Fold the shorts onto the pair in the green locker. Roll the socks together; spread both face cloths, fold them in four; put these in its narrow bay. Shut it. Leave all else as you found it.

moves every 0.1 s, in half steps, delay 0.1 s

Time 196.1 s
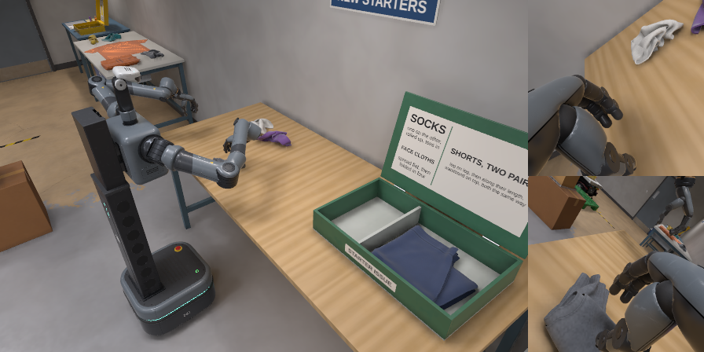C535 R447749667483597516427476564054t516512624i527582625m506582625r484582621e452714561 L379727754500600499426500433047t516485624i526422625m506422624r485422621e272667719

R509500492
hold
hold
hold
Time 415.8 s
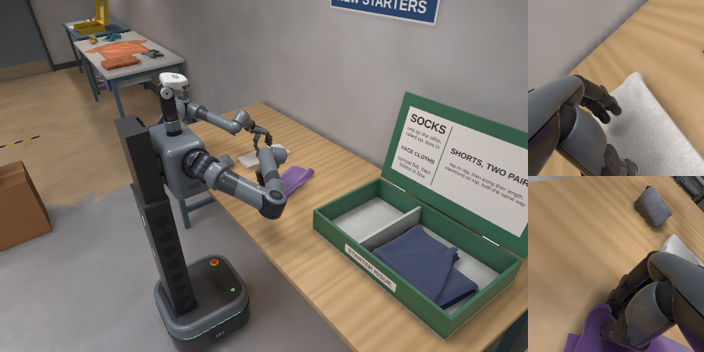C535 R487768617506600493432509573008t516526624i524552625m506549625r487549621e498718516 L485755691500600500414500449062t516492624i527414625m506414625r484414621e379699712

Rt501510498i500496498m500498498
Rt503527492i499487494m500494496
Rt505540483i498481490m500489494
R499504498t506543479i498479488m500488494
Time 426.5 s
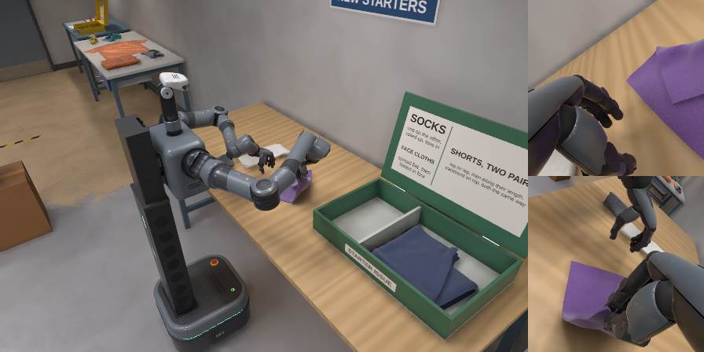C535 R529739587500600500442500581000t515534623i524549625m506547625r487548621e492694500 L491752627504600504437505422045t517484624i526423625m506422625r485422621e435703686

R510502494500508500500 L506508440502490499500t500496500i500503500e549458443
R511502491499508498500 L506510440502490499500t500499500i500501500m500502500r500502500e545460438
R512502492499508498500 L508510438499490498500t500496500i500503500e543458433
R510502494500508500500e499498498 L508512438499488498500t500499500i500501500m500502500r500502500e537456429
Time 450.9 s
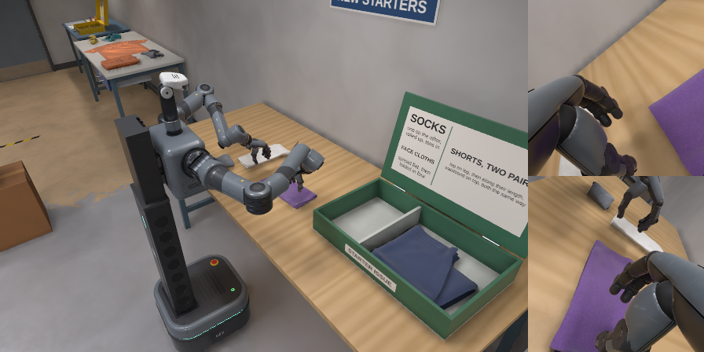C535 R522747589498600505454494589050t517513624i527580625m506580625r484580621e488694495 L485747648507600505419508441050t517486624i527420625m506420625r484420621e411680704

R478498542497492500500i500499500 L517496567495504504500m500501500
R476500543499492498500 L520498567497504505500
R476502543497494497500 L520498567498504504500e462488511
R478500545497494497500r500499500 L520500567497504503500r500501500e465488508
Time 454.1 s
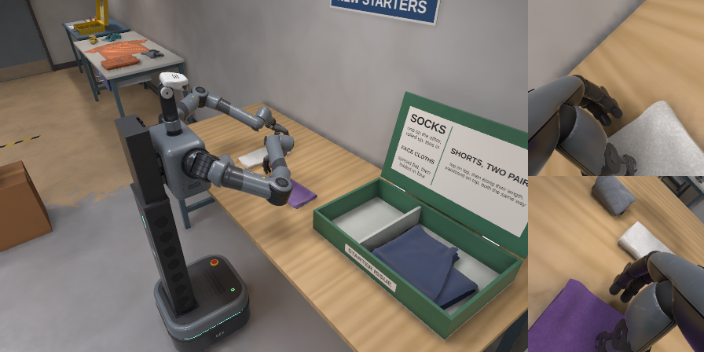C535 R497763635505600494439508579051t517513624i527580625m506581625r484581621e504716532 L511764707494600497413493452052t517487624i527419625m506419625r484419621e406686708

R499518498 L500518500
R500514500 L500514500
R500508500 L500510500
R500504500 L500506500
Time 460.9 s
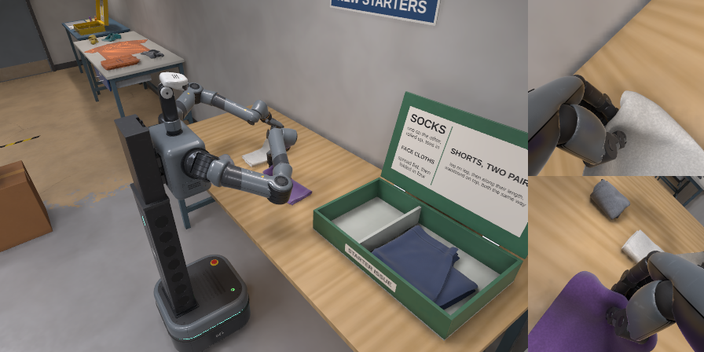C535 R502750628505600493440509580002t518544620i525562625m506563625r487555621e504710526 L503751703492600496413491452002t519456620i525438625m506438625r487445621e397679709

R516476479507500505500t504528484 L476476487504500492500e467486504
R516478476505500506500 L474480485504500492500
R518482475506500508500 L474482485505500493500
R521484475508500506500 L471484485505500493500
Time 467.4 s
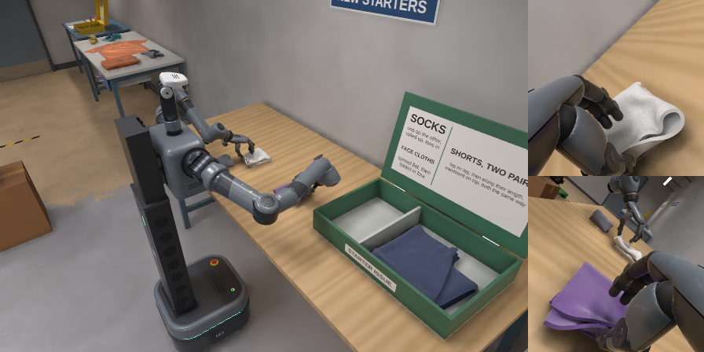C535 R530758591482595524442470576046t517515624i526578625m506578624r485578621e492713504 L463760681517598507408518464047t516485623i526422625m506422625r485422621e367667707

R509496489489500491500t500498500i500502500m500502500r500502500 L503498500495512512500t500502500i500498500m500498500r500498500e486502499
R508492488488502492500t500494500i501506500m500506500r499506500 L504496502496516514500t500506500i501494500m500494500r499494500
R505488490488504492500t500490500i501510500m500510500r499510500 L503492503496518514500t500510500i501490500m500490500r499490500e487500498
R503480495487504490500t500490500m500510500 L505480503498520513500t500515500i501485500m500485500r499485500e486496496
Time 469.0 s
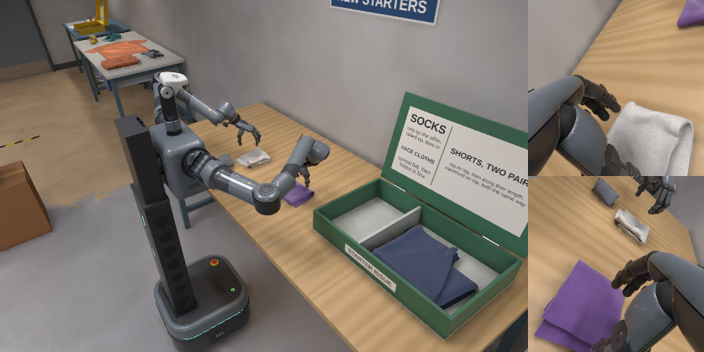C535 R529744593500600500448500586070t517503624i527590625m506591624r483591621e494701502 L466744682500600500400500504074t517498624i528408625m506408625r483408621e360663704

R471506540496500498500t500504500i500497500m500498500r500496500 L476490502500524500500t500503500i500497500m500497500r500497500e464518494
R470506541495498497500t501515500i499491500m500495500 L472490500498528501500r500498500
R473506539t500504500i500497500r500497500 L472490500500528503500t500503500i500497500m500497500r500497500
R474508535497500497500t500503500i500496500m500497500r500497500 L472490498501528502500
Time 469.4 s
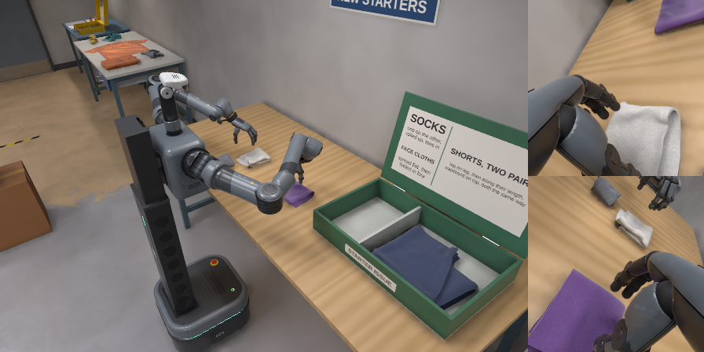C535 R523745602502600496448504585055t517513624i527583625m506586624r484587621e496703507 L460742683500600500403500523081t517502624i528405625m506405625r483405621e353666703

R476510531497500497500t500497500i500501500m500498500r500497500 L471492496500526500500t500503500i500497500m500497500r500497500
R479510525497500497500 L471496496500526500500
R481510521m500500501 L469498495501528502500t500503500i500498500m500497500r500497500
R483512520496500498500m500499500 L469500495500528503500i500498500
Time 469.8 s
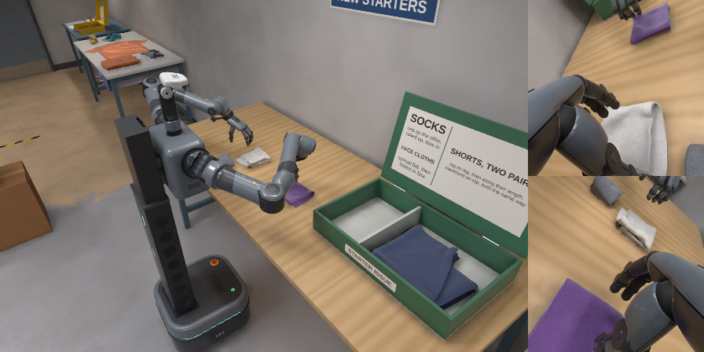C535 R519747607504600494448507585057t517510624i527584625m506585625r484584621e498706510 L454741682500600501409500542087t517505624i528402625m506402625r483402621e347668701

R486514520t500499500m500499500r500499500 L468500493498526501500t500503500i500497500m500497500r500497500
R487516519497500497500t500503499i500497500 L467500492500526500500m500497500r500497500
R486516517497500497500t500501500i500499500m500499500e505500509 L464500491500528500500t500502500i500498500m500497500
R484516516t500503500i500498500m500498500e506502513 L463500490498528501500t500502500i500498500m500497500r500497500
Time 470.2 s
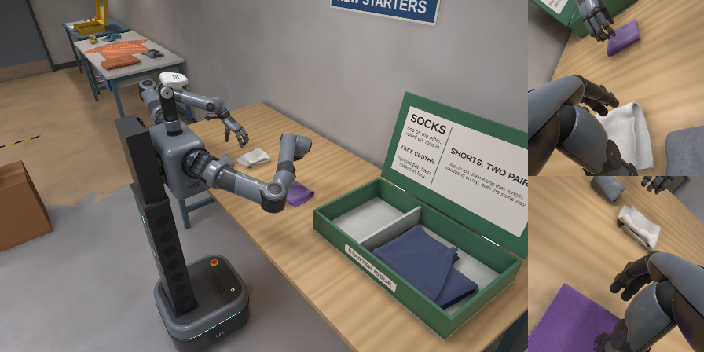C535 R516751611505600492448510585054t517512624i527582625m506584625r484584621e499707513 L447741680500600501420500559094t517508623i529398625m506398625r482398621e343670699

R489516512499500498500t500499500i500501500m500499500r500499500 L463500490498528501500t500502500i500498500m500497500
R492520509496500498500i500501500 L461500488500526503500t500503499i500498499m500497500r500497500
R494520508i500501500 L463500487501524502500i500499500m500499500r500499500e479528491
R494514505499500498500i500499500 L471500490500520500500t501502499i500497499m500498500r500498500e478540492
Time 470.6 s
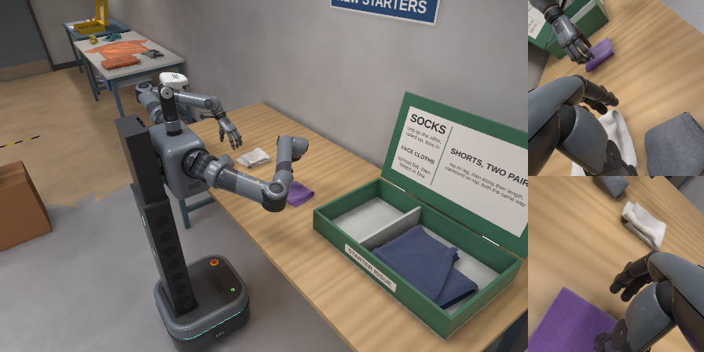C535 R514755614506599490448512585055t517511624i527583625m506583625r484583621e500709515 L439741678500600501432499574096t516511622i529396624m506395625r482395621e338674697

R497510503499500498500i500499500 L481500493500514500500i500499500e483548496
R498506501 L488502495500508503500t500501500i500499500m500498500r500498500e494540500
R500504500 L495500497498506501500e498530501
Le497522500
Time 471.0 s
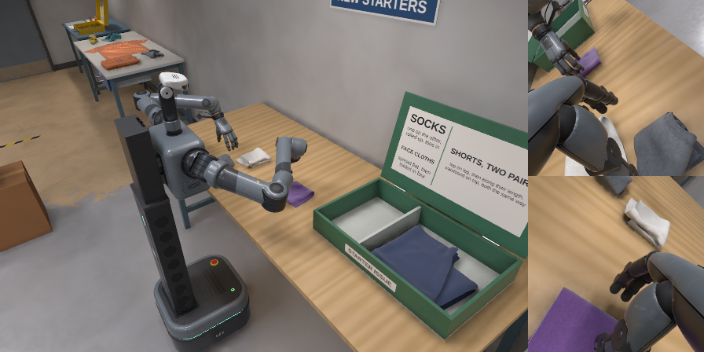C535 R513756614507599489448513585055t517511624i527582625m506583625r484583621e500709515 L436741677500600500439500579096t517512622i529395624m506393625r482393621e336683696

hold
L499500498
hold
R500502500t500501500r500499500
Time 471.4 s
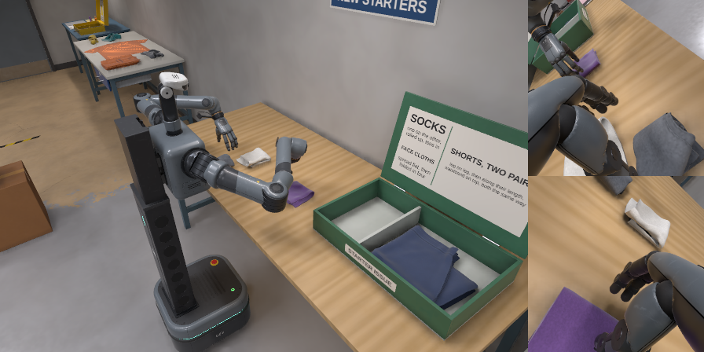C535 R513756614507599489448513585055t517511624i527582625m506583625r484583621e500709515 L436741677500600500439500579096t517513622i529395624m506393625r482393621e335684696

R500506497m500499500
R500512494499498498500
R500518494497496497500t500504500i500497500m500498500
R500524494496496498500t500501500i500499500m500499500
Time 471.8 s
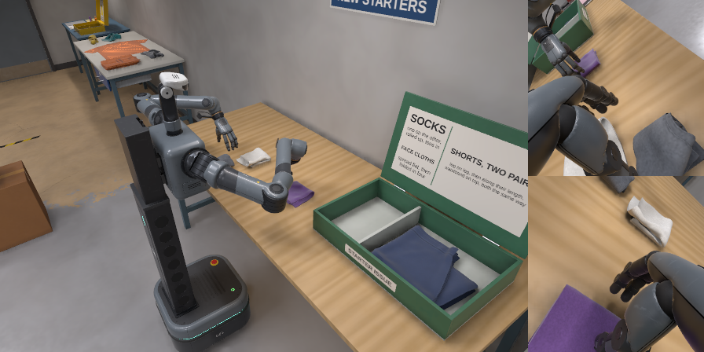C535 R513759613508599488447514584053t517512624i527581625m506582625r484582621e500710515 L436741677500600500439500579096t517513622i529395624m506393625r482393621e335684696

R502526496
R500526497
R500520497
R502512499
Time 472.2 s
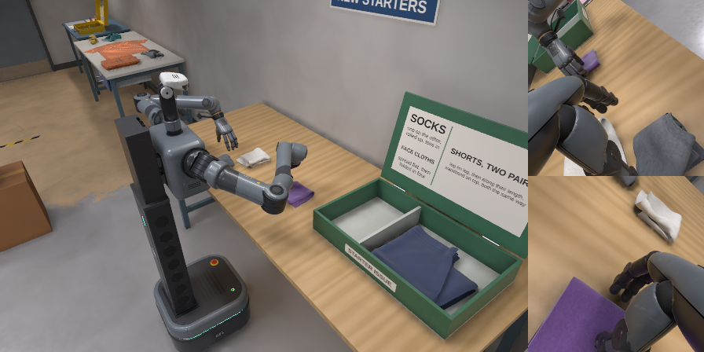C535 R514764612508599487447515583051t517513624i527581625m506581625r484582621e499712515 L436741677500600500439500579096t517513622i529395624m506393625r482393621e335684696

R500506500
R500504500
hold
R500502500
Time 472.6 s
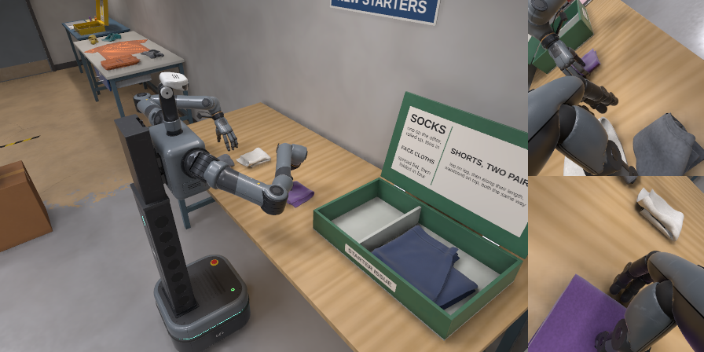C535 R514765612508599487446515583052t517513624i527581625m506581625r484582621e499712515 L436741677500600500439500579096t517513622i529395624m506393625r482393621e335684696

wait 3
R500502500
R499504498
R500506497
R502506499
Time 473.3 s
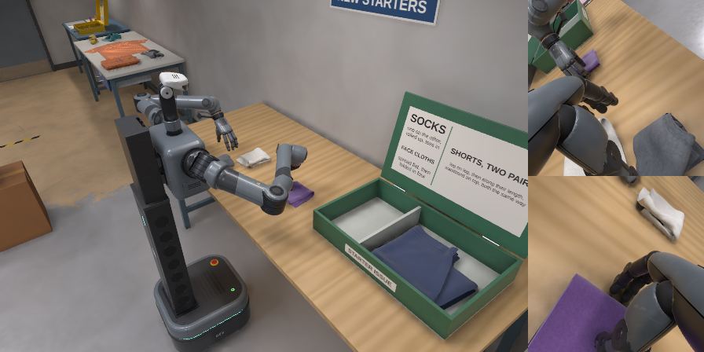C535 R514766612508599487446515583052t517513624i527581625m506581625r484582621e499713515 L436741677500600500439500579096t517513622i529395624m506393625r482393621e335684696

R502506499
R500506500
hold
R502504499
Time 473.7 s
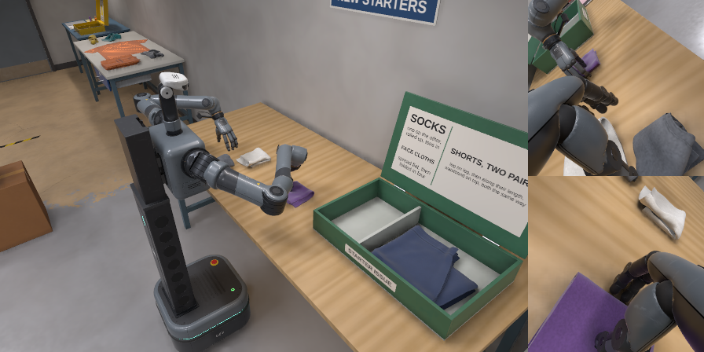C535 R514767612508599487446515583052t517513624i527581625m506581625r484582621e499713515 L435741677500600500439500579096t517513622i529395624m506393625r482393621e335684696

R502504499 L500500500
Rt499499500
R502506499
Rt500502500i500497500m500497500r500497500
R502506499499498498500t500504500i500498500m500499500r501493500
Rt501513499i499493500m500497500
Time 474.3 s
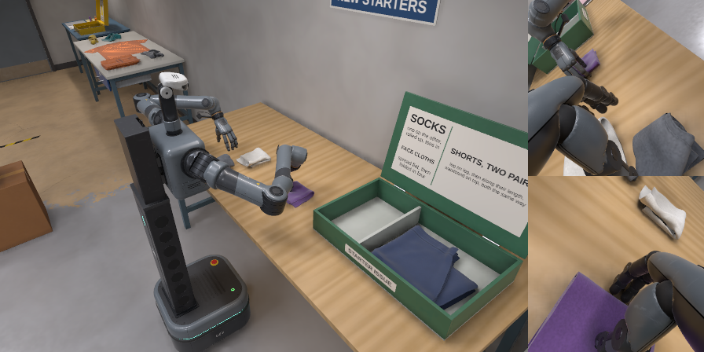C535 R514767612509599487446516583050t517513623i527580625m506579625r485579622e499713516 L435741677500600500439500579096t517513622i529395624m506393625r482393621e335684696

R500506500496500498500t501526495i499486498m500493498r500495499
R500506500495500497500t502530493i499483497m500491498r500497499
R498504501495500497500t504537486i498478494m500486497r500495500
R497504503495500497500t504530488i499482495m500487498r501493500
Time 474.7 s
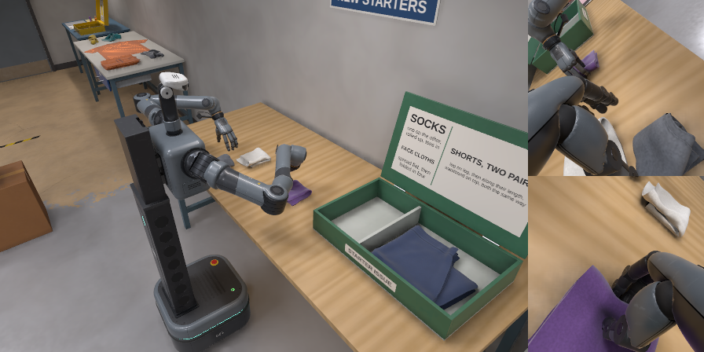C535 R514767612511598484447520582014t518537619i525565622m506570623r485573621e500713516 L436741677500600500439500579096t517513622i529395624m506393625r482393621e335684696

R496506501493500498500i499484495m500489498r501492500
R497506500492500496500i499484495m500491498r501493500
R498506501495500497500i499483495m500490498r501494500
R497506500496500498500t503524489i499482495r500495500
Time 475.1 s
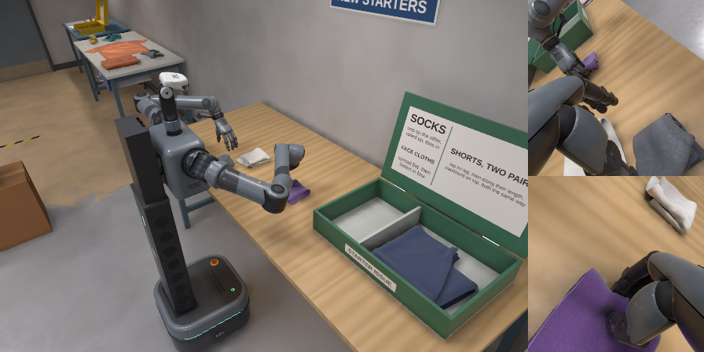C535 R514767612514597479448525581009t518539620i525563623m506565623r486564621e500713518 L435741677500600500439500579096t517513622i529395624m506393625r482393621e335684696

R499506498t504527487i498481494m500489497r500496500
Rt504529485i498480492m500488496r500496500
Rt504530485i498479492m500487496r500496500
R500506497
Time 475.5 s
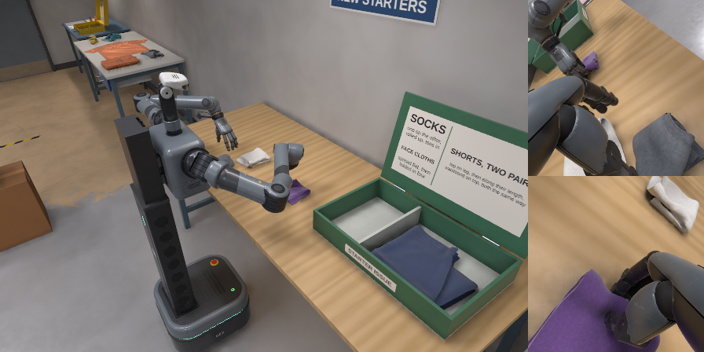C535 R514767612514597478448526581008t518539621i525562624m506564624r486560621e501713519 L435741677500600500439500579096t517513622i529395624m506393625r482393621e335684696

Rt504531484i498478491
R500506497m500487495r500497499
Ri498477491
hold
Rm500486495
R500506497t505532483i498477490r500498500
Rt505533483
Rm500486494
hold
Rt505533482i498476490r500498500
hold
R500504497
R502496496t505534482m500485494
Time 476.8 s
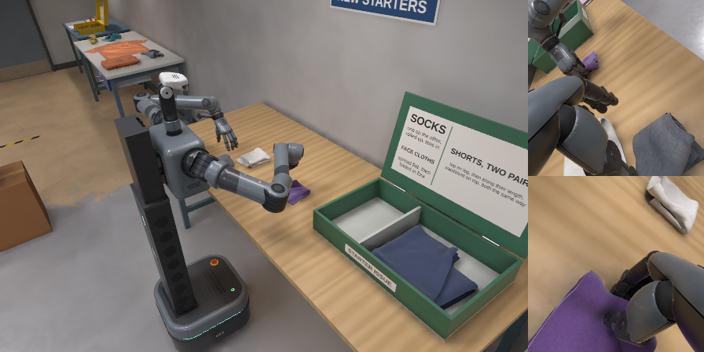C535 R514767612514597478448526581007t518538621i525561625m506563625r487557622e501712519 L435741677500600500439500579096t517513622i529395624m506393625r482393621e335684696

R502486496r500498499
R503472495500498500500
R505462493
R505458493500500500500i498475489
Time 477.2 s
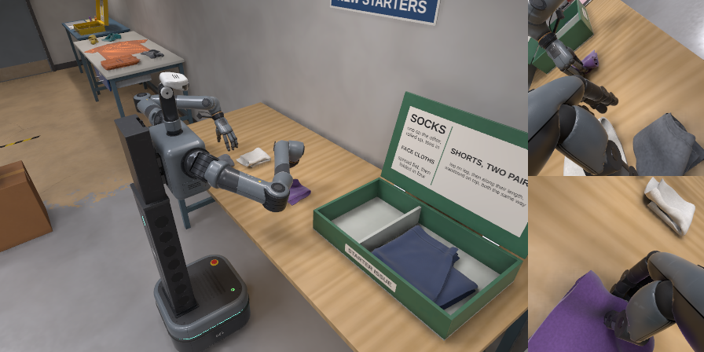C535 R515761611514597479447526581007t518539622i525561625m506562625r487556621e501710518 L436741677500600500439500579096t517513622i529395624m506393625r482393621e335684696

R505458490501504502500r500498500
R508458488501506502500
R509458489501506502500
R511458488501506502500t505535481
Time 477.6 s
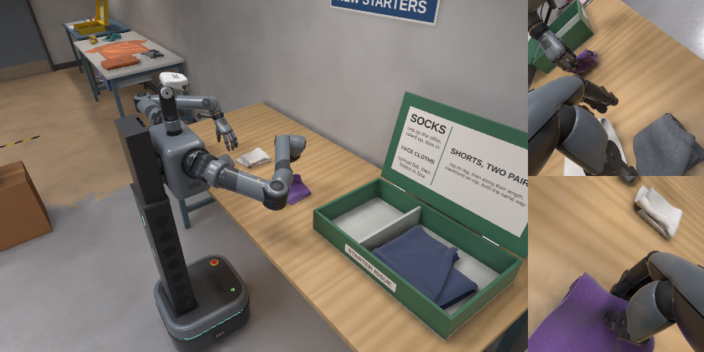C535 R516753609513597479450525583007t518539622i525561625m506562625r487555622e501706515 L436741677500600500439500579096t517513622i529395624m506393625r482393621e335684696

R511460488501506502500
R511462485501506502500m500485493
R513460484501506502500
R513462484501510502500
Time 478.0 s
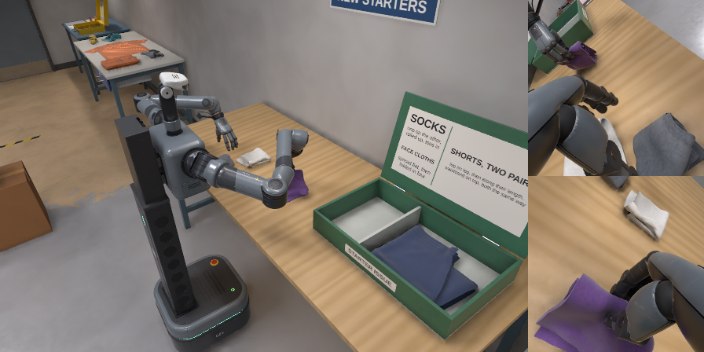C535 R518744606511597480453523585007t517539622i525561625m506563625r487555622e500702513 L436741677500600500439500579096t517513622i529395624m506393625r482393621e335684696

R514462483501516502500
R514464483503520500500
R517464483503520500500
R517464483501520502500m500484493
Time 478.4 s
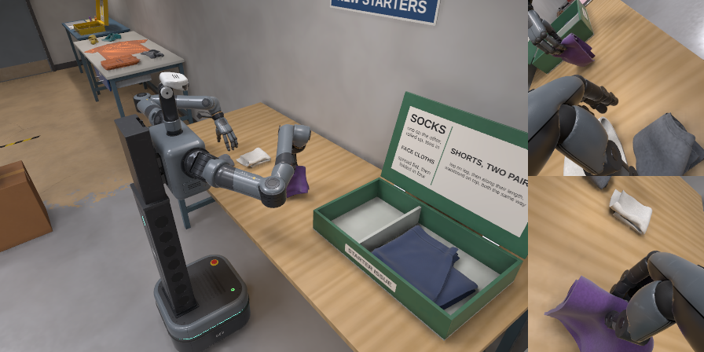C535 R521736602508598481465521591007t516539622i525561625m506563625r487555622e498698509 L435741677500600500439500579096t517513622i529395624m506393625r482393621e335684696

R519464482501520502500
R520466480503520500500
R519466479503520500500
R519466479501520502500
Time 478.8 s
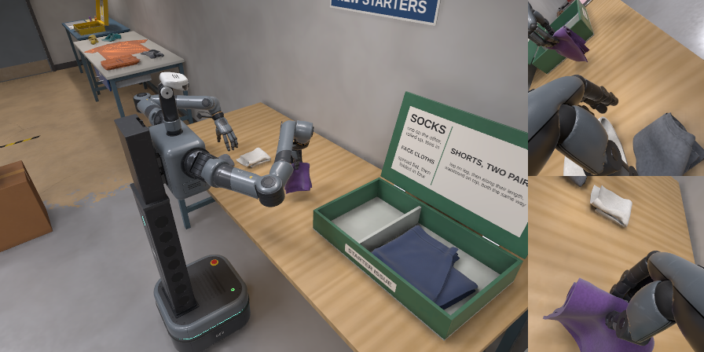C535 R525729598504598481479519596006t515539622i525561625m506563625r487555622e496694505 L436741677500600500439500579096t517513622i529395624m506393625r482393621e335684696

R519468479501518502500e490476485
R516476484501514502500e490478488 Le500498503
R511486488502510499500
R508492494500506500500
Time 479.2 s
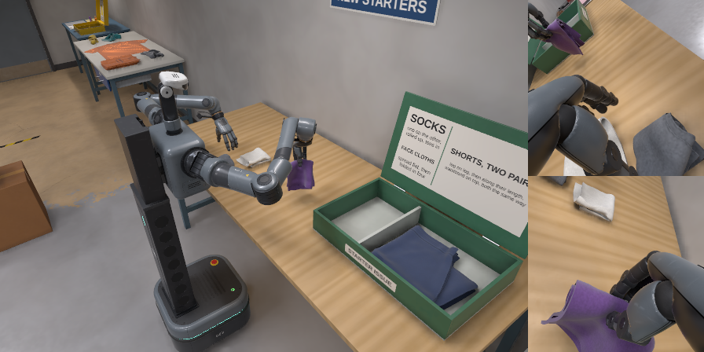C535 R528724595502598482489518598006t515539622i525561625m506563625r487556622e494689502 L435741677500600500439500579096t517513622i529395624m506393625r482393621e335684696

R503492497500504500500
R502496499
hold
hold
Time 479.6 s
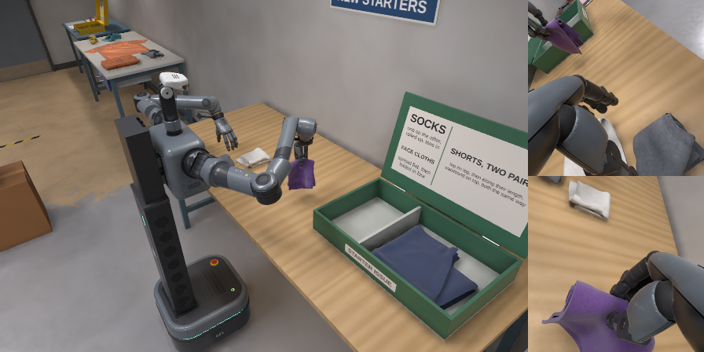C535 R529723594502598482491518598006t515539622i525561625m506563625r487556622e494689502 L436741677500600500439500579096t517513622i529395624m506393625r482393621e335684696

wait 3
R500500500
hold
R505492493500504500500
R510482487503510500500
R519468476503516500500
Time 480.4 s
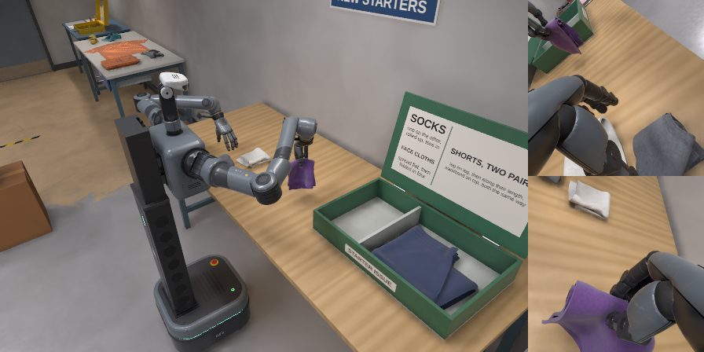C535 R530722594501598482493518598006t514539622i525561625m506563625r487556622e493688501 L436741677500600500439500579096t517513622i529395624m506393625r482393621e335684696

R525458468503520500500
R530456464504524499500
R531458463504526499500
R533464462503526500500
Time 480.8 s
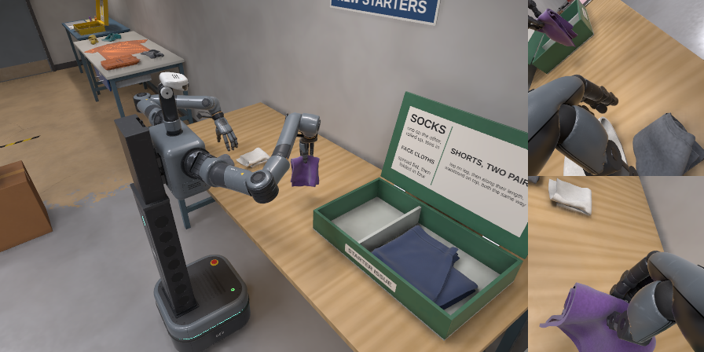C535 R535713587499599485508515599006t514539621i525560625m506563626r487556622e489682497 L436741677500600500439500579096t517513622i529395624m506393625r482393621e335684696

R536470459503526500500
R538478455504526499500i498476489
R539484454504524499500t509535481
R538490452503524497500
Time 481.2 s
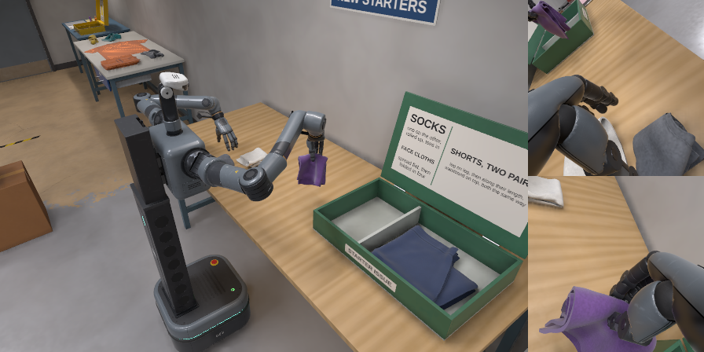C535 R543708578497599489527512596006t512539621i525560625m506563626r487557622e484677493 L436741677500600500439500579096t517513622i529395624m506393625r482393621e335684696

R541492452503524497500r501491496
R542492451502522499500
R542494451502522499500
R542496451503522497500
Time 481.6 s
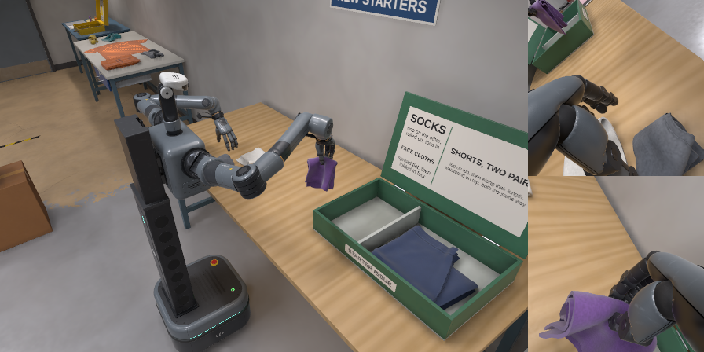C535 R552706568496600491542510590006t511539621i525559625m506564626r487555622e480673491 L435741677500600500439500579096t517513622i529395624m506393625r482393621e335684696

R541496452503522497500
R541496452503522497500
R542496451502522499500
R541498450502522499500
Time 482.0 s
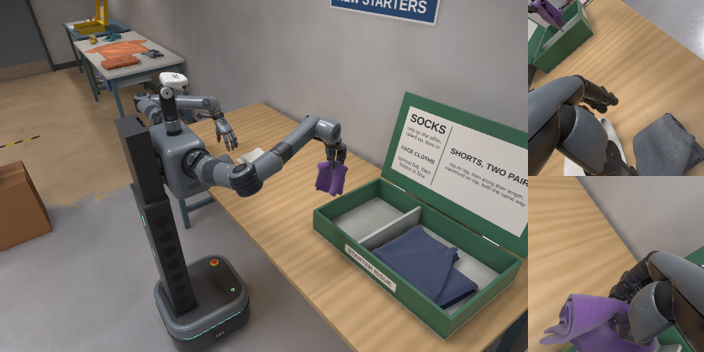C535 R561705558496600494556507582006t511539621i525559624m506564626r487555622e478671491 L435741677500600500439500579096t517513622i529395624m506393625r482393621e335684696

R540500451503522497500
R538502449500520497500
R538504449500518497500m500482492
R540508451502516499500
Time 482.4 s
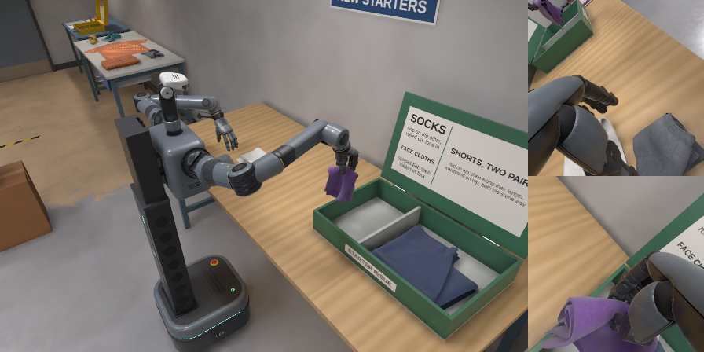C535 R569705547497600496568505573005t510539621i525558624m506564626r487555622e478671490 L435741677500600500439500579096t517513622i529395624m506393625r482393621e335684696

R540512451500516500500
R537516451500516500500
R535520452500518497500
R527530461500518497500i498478489
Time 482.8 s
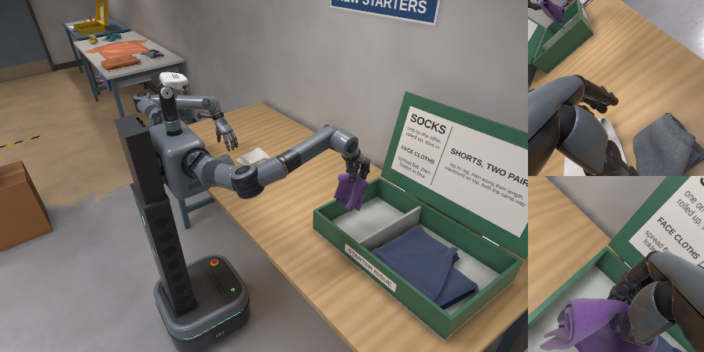C535 R578708536496600498576504565005t509539621i524558624m506564626r487556622e480674491 L436741677500600500439500579096t517513622i529395624m506393625r482393621e335684696

R519542473502518499500
R511552483500514500500
R505558490499508498500
R500550497499504498500
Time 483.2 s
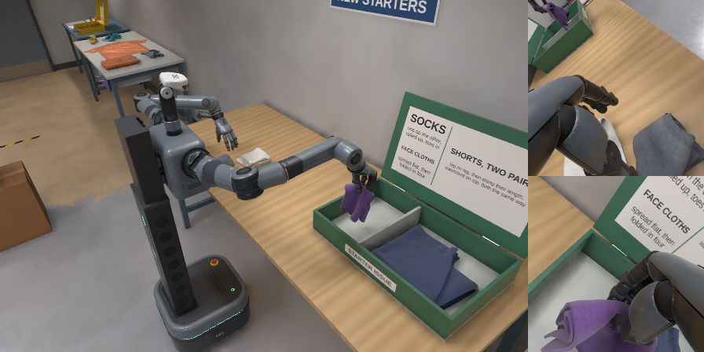C535 R581718531497600498583504556005t509539621i524557624m506564626r487556622e479675490 L436741677500600500439500579096t517513622i529395624m506393625r482393621e335684696

R500532500
R500518500
R500512500500502500500
R500506500
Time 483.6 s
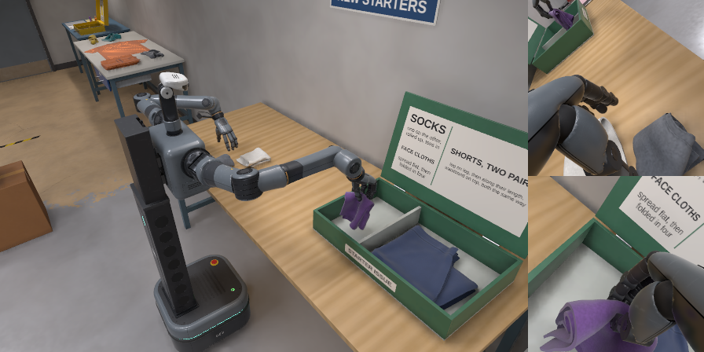C535 R581724531497600498583504555005t509539621i524557624m506564626r487556622e479676490 L436741677500600500439500579096t517513622i529395624m506393625r482393621e335684696

hold
hold
hold
hold
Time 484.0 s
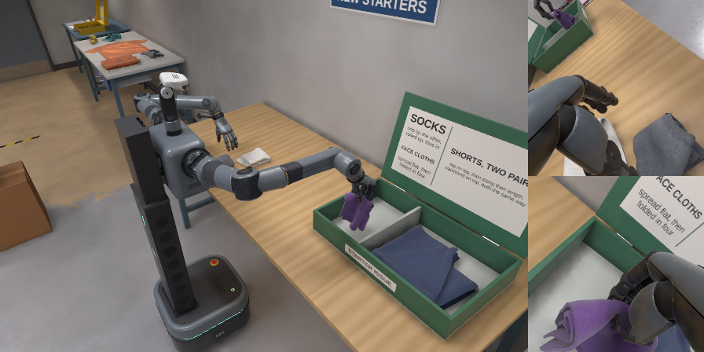C535 R582725531497600498584504555005t509539621i524557624m506564626r487556622e479676490 L436741677500600500439500579096t517513622i529395624m506393625r482393621e335684696

hold
hold
hold
R496504501
R493512501
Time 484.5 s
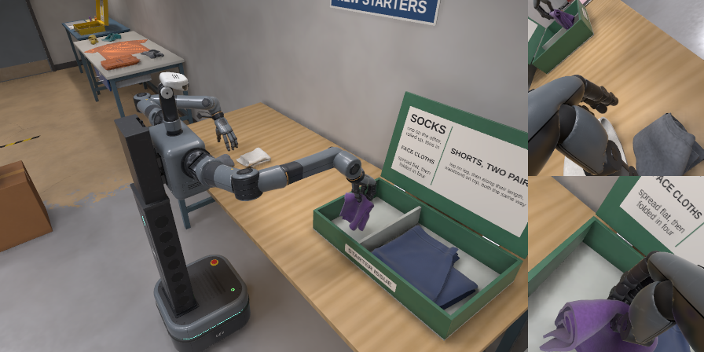C535 R581725531497600498584504555005t509539621i524557624m506564626r487556622e479675490 L436741677500600500439500579096t517513622i529395624m506393625r482393621e335684696

R489520499500500503500
R487526500498502504500
R490530501498502504500
R493530504498500504500
